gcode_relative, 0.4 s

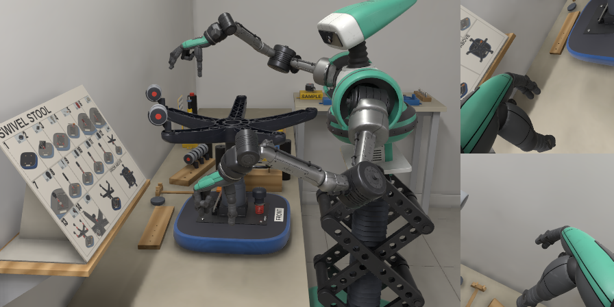R 633 -160 499, 28 -5 -96, 96 -3 28, 92, tips 15 -7 125, 24 100 126, 6 101 126, -10 40 66, -21 39 59. L 439 541 260, 1 0 -100, -82 57 0, 72, tips 15 -3 124, 24 -90 125, 7 -90 125, -10 -40 66, -21 -39 59. Base. Camera 295 1597 777, 10 -94 -32, -100 -10 -2

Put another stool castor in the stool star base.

T1 G91 G1 X6.7 Y-45.1 Z-69.5 A-0.1 B1.0 C-3.3 S92.6
